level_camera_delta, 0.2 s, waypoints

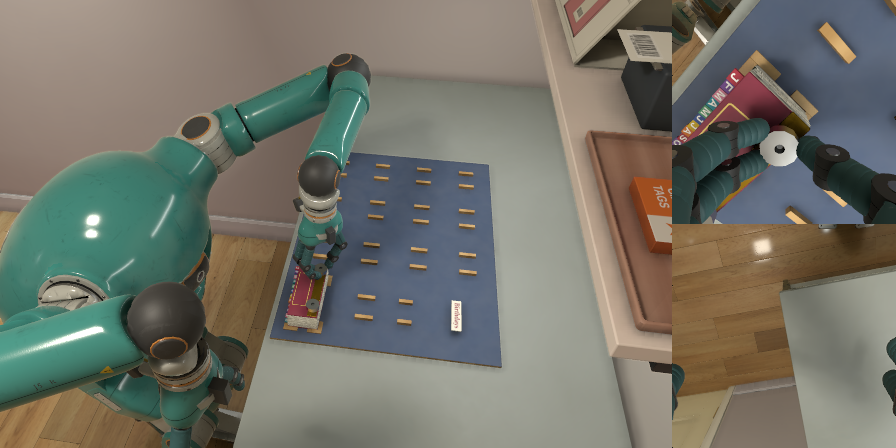R -163 681 321, 0 100 0, 27 0 96, 126, tips 0 -75 146, 12 74 147, -12 74 147. L -31 865 754, 0 100 0, 84 0 55, 17, tips 0 16 146, 12 -17 146, -12 -17 147. Base. Camera 1754, 0 70 71, 100 0 0

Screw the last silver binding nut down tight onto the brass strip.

R500500500 L500500499500558500484t500484492i500512495m500513495 B500500500
